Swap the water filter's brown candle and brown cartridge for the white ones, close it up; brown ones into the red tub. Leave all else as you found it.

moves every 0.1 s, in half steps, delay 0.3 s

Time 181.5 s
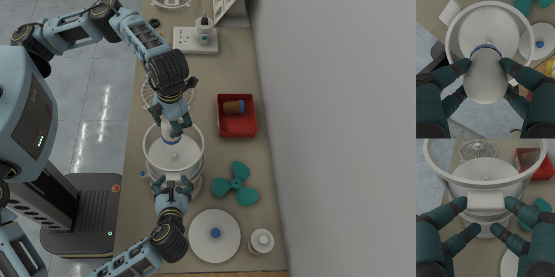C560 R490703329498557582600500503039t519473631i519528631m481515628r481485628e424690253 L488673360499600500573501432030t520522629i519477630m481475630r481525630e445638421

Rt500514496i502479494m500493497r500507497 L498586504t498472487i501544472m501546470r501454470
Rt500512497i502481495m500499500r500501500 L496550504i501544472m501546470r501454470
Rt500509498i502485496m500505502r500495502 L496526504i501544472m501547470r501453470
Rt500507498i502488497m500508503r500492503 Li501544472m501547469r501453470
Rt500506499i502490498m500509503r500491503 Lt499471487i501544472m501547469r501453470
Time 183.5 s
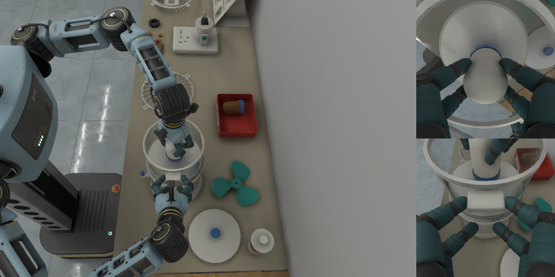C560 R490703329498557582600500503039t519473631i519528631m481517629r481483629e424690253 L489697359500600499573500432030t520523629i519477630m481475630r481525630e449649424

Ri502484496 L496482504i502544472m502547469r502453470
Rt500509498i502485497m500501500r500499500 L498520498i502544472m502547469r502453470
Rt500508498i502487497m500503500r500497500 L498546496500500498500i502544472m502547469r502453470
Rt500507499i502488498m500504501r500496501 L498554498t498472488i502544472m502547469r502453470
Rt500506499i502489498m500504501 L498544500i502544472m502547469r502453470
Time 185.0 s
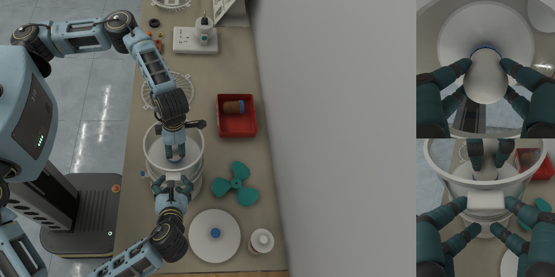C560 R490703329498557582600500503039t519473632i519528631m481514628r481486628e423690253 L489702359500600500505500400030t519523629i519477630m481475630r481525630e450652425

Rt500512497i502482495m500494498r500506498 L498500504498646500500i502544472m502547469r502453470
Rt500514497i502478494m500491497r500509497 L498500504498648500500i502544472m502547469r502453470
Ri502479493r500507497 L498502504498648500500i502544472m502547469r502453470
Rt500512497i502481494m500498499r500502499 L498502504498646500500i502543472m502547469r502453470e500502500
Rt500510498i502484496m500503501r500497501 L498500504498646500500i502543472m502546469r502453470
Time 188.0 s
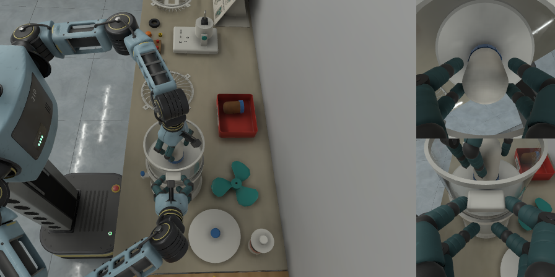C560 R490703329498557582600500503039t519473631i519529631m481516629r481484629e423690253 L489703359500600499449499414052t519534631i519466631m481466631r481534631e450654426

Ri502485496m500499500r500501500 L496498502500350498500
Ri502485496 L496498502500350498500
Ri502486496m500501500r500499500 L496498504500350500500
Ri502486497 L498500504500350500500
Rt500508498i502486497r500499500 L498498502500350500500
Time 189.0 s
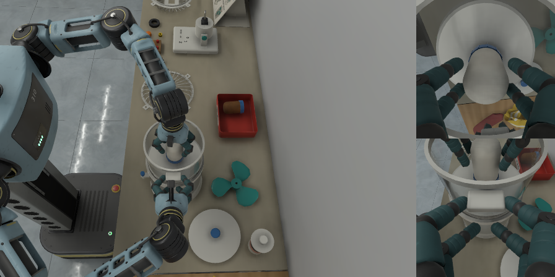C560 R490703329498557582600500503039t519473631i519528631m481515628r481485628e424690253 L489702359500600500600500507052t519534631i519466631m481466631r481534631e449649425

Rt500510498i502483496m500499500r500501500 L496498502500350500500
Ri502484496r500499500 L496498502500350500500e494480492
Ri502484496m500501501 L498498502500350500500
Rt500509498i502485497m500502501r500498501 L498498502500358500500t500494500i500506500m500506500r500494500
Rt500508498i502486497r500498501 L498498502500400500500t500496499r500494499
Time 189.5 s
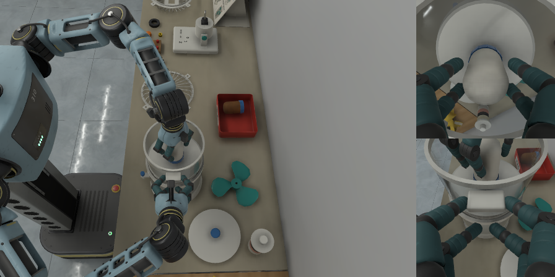C560 R490703329498557582600500503039t519473631i519528631m481512628r481488628e424690253 L489703359500600501553500585052t519534631i519466631m481466631r481534631e448647425

Ri502487497m500502500r500498501 L498498502500454500500t500484497i500525494m500524494r500475494
Ri502487497m500502500 L498500502500528500500t500495500i500505500m500505500r500495500
Ri502486497 L498500502500586500500t500500501i500499500m500498500r500502500
Rt500509498i502484496m500499500r500501500 L496500504498624500500t499488497i500522493m500521493r500477493
Rt500510498i502483496m500497499r500503499 L498500504498642500500t499473489i500542478m500541479r500457478
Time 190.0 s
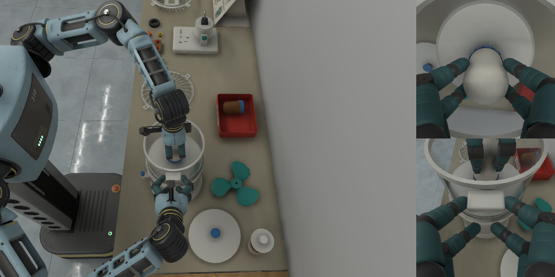C560 R490703329498557582600500503039t519473631i519528631m481514629r481485629e424690253 L489703359500600501485499599036t519526630i519474631m481474630r481526631e447643423

Ri502482496 L498500504500646500500t500464481i500551464m500551465r500448464
Ri502483496 L498500502500648500500t500466483i500550465r500450465
Ri502484496r500500499 L496498502500648500500t499468484m500549467r500451466
Rt500509498i502485496m500501500r500498500 L496498502500648500500i500549467
Ri502486497m500502501r500497501 L496498502500648500500t499469485i500548468m500547468r500452468
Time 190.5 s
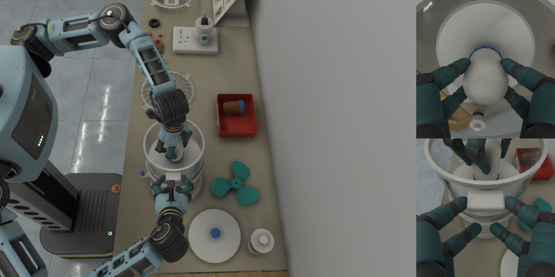C560 R490703329498557582600500503039t519473631i519528631m481513628r481487628e424690253 L489703359500600500564500577032t520523629i519475630m481476630r481525630e448646424

Ri502486497 L496498502500648500500
Ri502485497r500500501 L496498502500648498500
Rt500510498i503485496m500499500r500501500 L498498502500648498500
Ri503485496 L498498502500648500500t498470485m500547469
Rt500509498i503485496m500500499 L498498502500648500500
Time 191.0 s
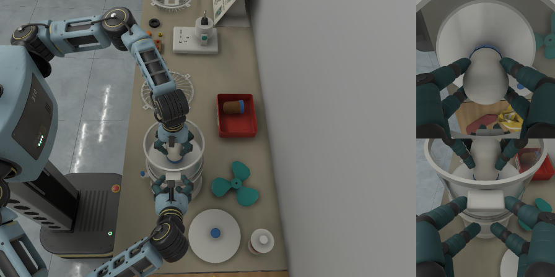C560 R490703329498557582600500503039t519473631i519528631m481514628r481485628e423690253 L489703359500600500599500485032t520523629i519475630m481476630r481525630e449649425

Ri503486497m500501500r500499500 L498498502500650500500
Rt500508499i503487497m500503501r500498501 L498498502498650500500
Rt500508498i503487497m500502501r500498500 L496498502498648498500
Ri503486496r500499500 L496498502498648498500
Ri503487497 L496498502498648500500
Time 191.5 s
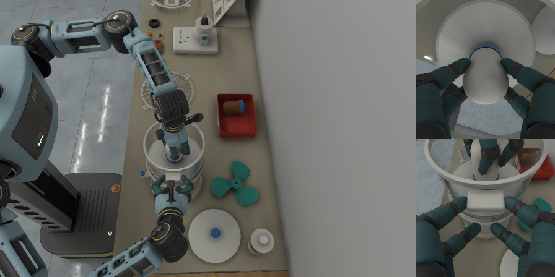C560 R490703329498557582600500503039t519473631i519528631m481514628r481486629e423690253 L489703359500600500538500408032t519524629i519475630m481476630r481525630e450652425

Rt500509498i503486497m500499500r500501500 L498498502500648500500
Rt500512498i503483496m500496499r500504499 L498498502500648500500
Rt500513497i503481495m500495498r500505498 L498498502498648500500
Rt500512497i503482495 L498498502498648500500
Rt500510498i503484496m500500499r500501500 L498498502498648500500e500500498
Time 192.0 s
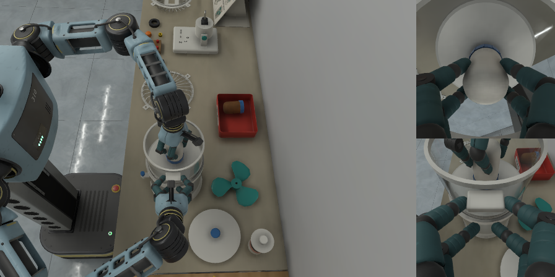C560 R490703329498557582600500503039t519473631i519528631m481515629r481485629e423690253 L489703359500600500441500419032t519524629i519475630m481476630r481525630e450654425

Rt500509498i503486497m500504501r500496501 L496498502500648500500
Rt500508498i503488497m500505502r500495502 L496498502500648500500
Rt500507499i503489498m500505502r500494502 L498498502500650502500
Rt500508498i503488497m500503501r500497501 L498498504500642502500
Rt500510498i503485497m500499500r500501500 L498498504500604502500
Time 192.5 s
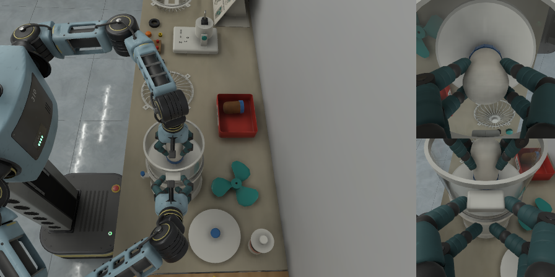C560 R490703329498557582600500503039t519473631i519528631m481513628r481487628e423690253 L489703359500600500400500509032t519524629i519475630m481476630r481525630e450655425

Ri503484496m500497499r500504499
Rt500511497i503482495m500495498r500505498 L496498502
Ri503483496m500497499r500503499
Rt500510498i503484496m500499500r500501500 L496498502500502500500
Ri503485496m500501500r500499500
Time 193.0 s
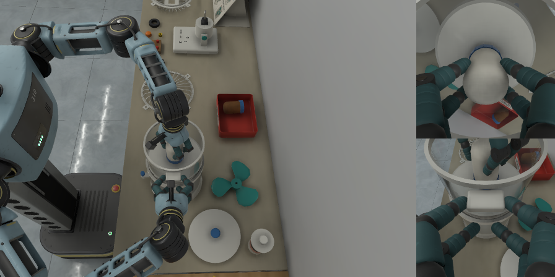C560 R490703329498557582600500503039t519473632i519528631m481515629r481486629e424690253 L489703359500600500433500574032t519524629i519475630m481476630r481525630e450656425

Rt500509498i503486496r500498500
Ri503487497m500503501r500497501
Rt500508498i503487497 L498498502500502502500t499484494i500528488m500528488r500471488
Rt500510498i503485496m500500501r500501500 L498498502500506502500t500500501i500501500m500501500r500501500
Ri503484496m500498500 L498498502500482502500t500502500i500498500m500498500r500502500
Ri503484496m500497499 L498498502500436500500t500503500i500496500m500496500r500504500
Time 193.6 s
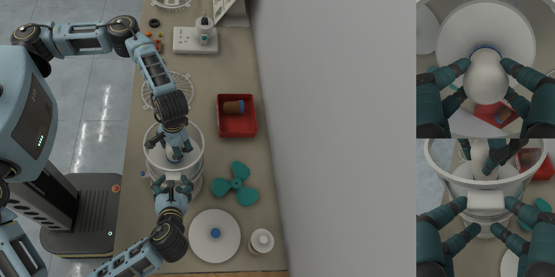C560 R490703329498557582600500503039t519473631i519528631m481514628r481486628e423690253 L489703359500600500434500575032t519524629i519475630m481476630r481525630e450656425

Ri503484496m500499499 L498500502500392500500t500506500i500493500m500493500r500506500
Ri503485496m500501500r500499500 L496500502500366500500t499507500i500493500m500493500r500507500
Rt499509498i503486496 L496498502500356500500t499506501r500505500
Ri503487497m500502501r500498501 L496498504500352500500t499503501i500498500r500502500
Ri503486497r500499500 L498498504500350500500t500500501
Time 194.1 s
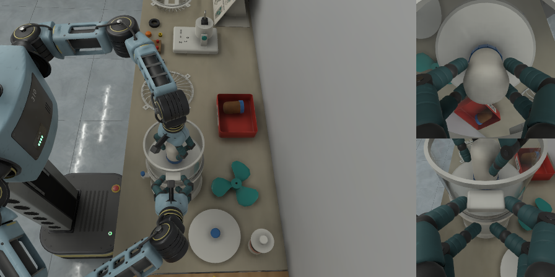C560 R490703329498557582600500503039t519473631i519528631m481513628r481487628e424690253 L489703359499600500412499548044t519530630i519470631m481470631r481530631e450656425

Ri503485496m500500499r500501500 L498500504500350500500
Ri503485497m500499500 L498500502500350500500
Ri503485497r500501500 L498498502500350498500
Rt500510498i503484496m500499500 L498498502500350498500
Ri503485496 L496498502500350500500
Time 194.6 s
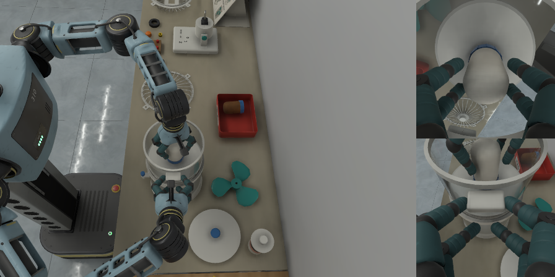C560 R490703329498557582600500503039t518473631i519528631m481514628r481486629e424690253 L489703359499600499413499450051t519533631i519467631m481466631r481534631e450655426

Rt500509498i503485496m500501500r500499500 L496498502500350500500
Rt500508498i503487497m500502500r500498500 L496498502500350500500e498484494
Ri503487497m500503500 L498498502500350500500
Ri503487497 L498500502500350500500
Rt500509498i503485496m500499500r500501500 L498500502500350500500
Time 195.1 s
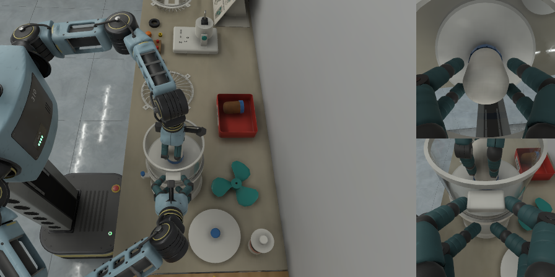C560 R490703329498557582600500503039t518473631i519528631m481514629r481486629e424690253 L489703359500600499499499400050t519533631i519467631m481466631r481534631e450654426

Rt500512498i502481495m500495499r500505499 L498500502500350500500
Rt500513497i502479494m500492498r500507498 L498498502500350500500
Ri502480494m500494498r500505498 L498498502500350500500
Rt500510498i502483496m500499500r500500499 L498498502500350500500
Rt500508498i502486496m500505501r500495501 L498498502500350500500
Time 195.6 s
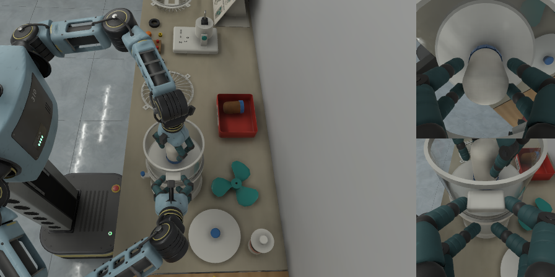C560 R490703329498557582600500503039t518473631i519528631m481513628r481487628e424690253 L489703359501600500585499448050t519533631i519467631m481466631r481534631e449651426

Rt500506499i502489498m500508503r500492503 L498498502500350500500
Rt500505499i502490498m500508502r500492503 L498498502500350500500
Rt500506499i502490498r500495502 L496498502500350500500
Rt500508498i502487497m500501500r500501500 L496500502500350500500
Rt500510498i502483496m500496499r500505499 L496500502500350500500e494482494
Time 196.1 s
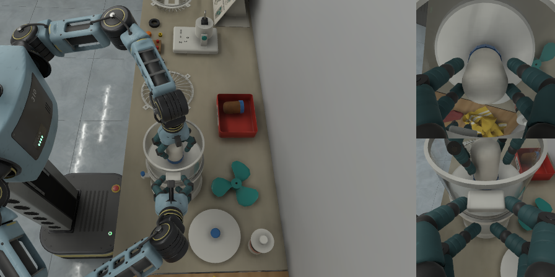C560 R490703329498557582600500503039t518473632i519528631m481516629r481484629e424690253 L489703359500600500583499556050t519533631i519467631m481466631r481534631e449648425

Rt500512497i502481495m500492498r500508497 L498500502500350500500
Ri502481495 L498498502500376500500t500489500i500511500m500512500r500488500
Rt500511498i501483496m500497499r500502499 Lt500491498i500514498m500514498r500486498
Rt500509498i501485496m500502500r500497501 L498498502500492500500t500496500i500503500m500503500r500497500
Rt500507498i501488497m500506501r500494502 L498498502498560500500t500497500i500503500m500503500r500496500
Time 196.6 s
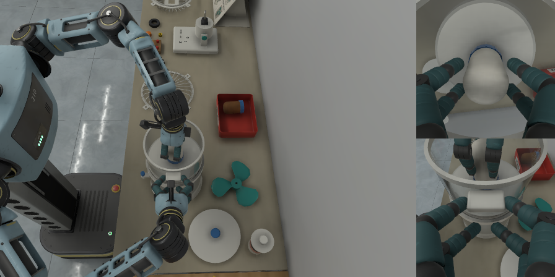C560 R490703329498557582600500503039t518473631i519528631m481513628r481487628e424690253 L489703359500600501505499600050t519533631i519467631m481466631r481533631e448645424

Rt500506499i501490498m500507502r500493502 L498498502498608500500t500482494i500525491m500525491r500474491
Ri501490498m500506502 L498500504500634500500t500468486i500544476m500544477r500455476
Rt500508498i501485497m500499500r500501500 L498500502500644500500t499463480i500551465m500550466r500450465
Rt500512497i501480495m500493498r500507498 L496498502500648500500t499466482i500549467m500548467r500452467
Rt500514497i501478494m500490497r500510497 L496498502500648500500t499468483i500548469m500547469r500454469
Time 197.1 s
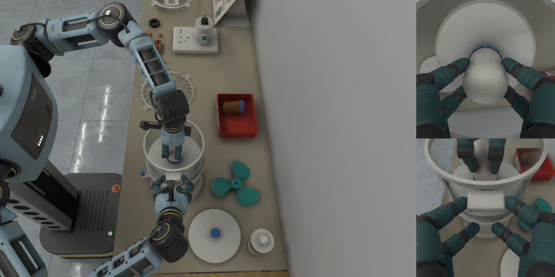C560 R490703329498557582600500503039t518473631i519529631m481516629r481483629e424690253 L489703359500600500519500598034t519525630i519475630m481475630r481525631e448645424

Ri501480494m500493497r500507497 L496498502500648500500t499469485i500546471m500546471r500455471
Rt500512497i501482495m500498499r500502499 L496498502500648500500i500546472m500545472r500455472
Rt500509498i501485497m500504502r500495502 L498498502500648500500t499470486m500545473r500456473
Rt500507499i501488498m500508503r500492503 L498498502500650498500i500545473
Rt500506499i501490498m500509503r500491503 L498498502500650498500m500544473
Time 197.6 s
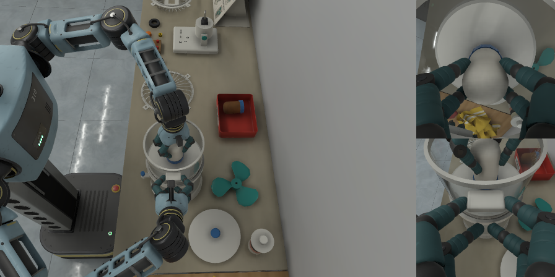C560 R490703329498557582600500503038t518473632i519528631m481509627r481491627e423690253 L489704359500600500594500535032t520523630i519475630m481476630r481524630e449649425

Rt500505499i501491498m500508502r500493502 L496498502500648498500
Ri501492498r500495501 L496498502500648500500
Rt500507499i501489498m500501500r500499500 L496498502500648500500
Rt500510497i501485496m500495498r500505498 L498498502500648500500
Rt500513497i501480495m500490497r500510497 L498498502498648500500
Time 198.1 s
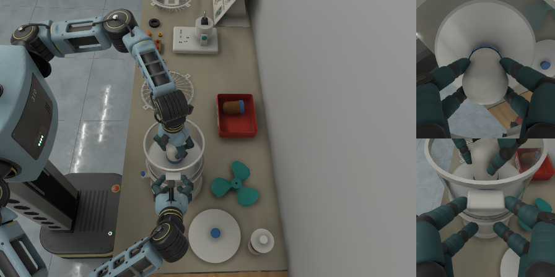C560 R490703329498557582600500503039t518473632i519528632m481518630r481482630e423690253 L489704359500600500579500438032t520523630i519475630m481476630r481524630e449651425

Ri501480494m500490497 L498498502498648500500t499471487m500544474r500457474
Rt500512497m500494498 L498498504498648500500
Rt500510497i501483495m500500499r500499500 L498498504498648498500
Rt500508499i501486497m500505502r500495502 L496498502498648500500
Rt500506498i501489497m500508502r500493502 L496498502498648500500
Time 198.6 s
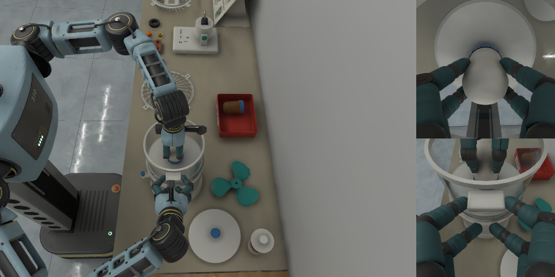C560 R490703329498557582600500503038t518474631i519528631m481511627r481489628e423690253 L489704359500600500488500401032t520523630i519475630m481476630r481524630e450654425

Rt500506499i501490498r500494502 L496498502500648500500
Ri501489498m500504501 L498498502498650500500
Rt500510498i501485496m500498499r500502499 L498498502498650500500
Rt500514496i500479493m500491497r500509496 L498498502498648502500
Rt500516496i500476493m500488496r500512496 L498498502500648500500
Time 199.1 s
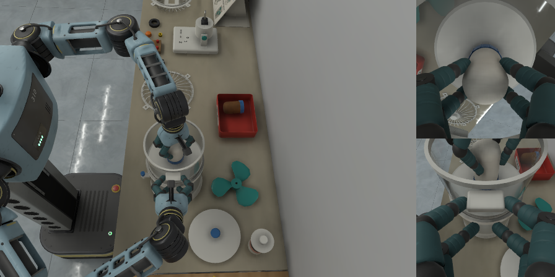C560 R490703329498557582600500503039t518473631i519528631m481517629r481483629e423690253 L489704359500600500409500459032t520523630i519475630m481476630r481524630e450656426

Rm500491497r500509497 L498498502500648500500
Rt500514496i500478493m500497499r500503499 L498498502500624500500
Rt500512497i500482495m500503501r500497501 L496498502500580502500
Rt500510498i500485497m500507503r500493503
Rt500508498i500487497m500508503r500492503
